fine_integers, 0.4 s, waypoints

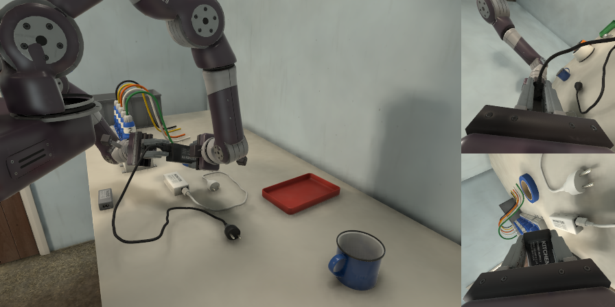R 416 -311 129, 69 59 -41, -49 -3 -87, 50. L 341 -245 180, -41 -88 25, -50 -2 -87, 21. Camera -364 -538 465, 91 14 -38, 15 -99 -1
41637,-31118,12906,-16778,11108,-3589,4960,34144,-24509,18015,190,-15879,18521,2091

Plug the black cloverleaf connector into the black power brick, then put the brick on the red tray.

41294,-30729,13057,-16725,11044,-3432,3943,35276,-25153,17414,356,-16000,18556,0
